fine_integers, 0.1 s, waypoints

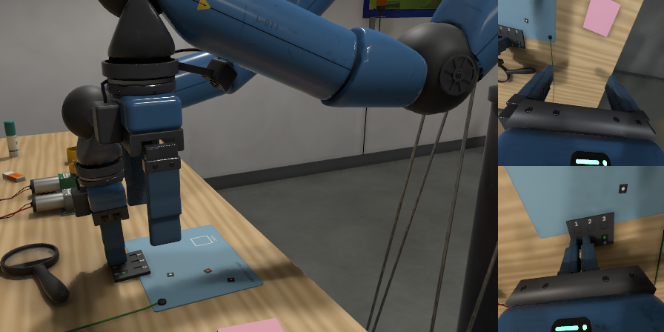R 637 -121 18, -6 1 -100, 3 100 0, 9. L 627 115 182, 0 0 -100, 0 100 0, 94. Camera 724 573 380, -39 -86 -31, -91 41 -1
63735,-12136,1769,-469,-30800,-77,923,62726,11543,18185,-1,-31414,0,9400

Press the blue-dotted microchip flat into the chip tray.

63694,-12169,1680,-469,-30863,-37,737,62803,11513,18184,-1,-31413,-1,9400
